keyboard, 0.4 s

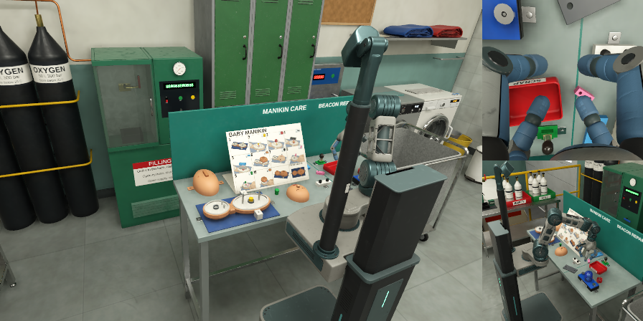R 562 710 1384, -7 99 -14, -94 -1 34, 52, tips 0 -35 158, 35 0 157, 0 35 157, -36 0 158. Base. Camera 836, 2 47 88, 100 -5 0

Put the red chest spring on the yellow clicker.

> d100 f24 w50 k3 e1 l6
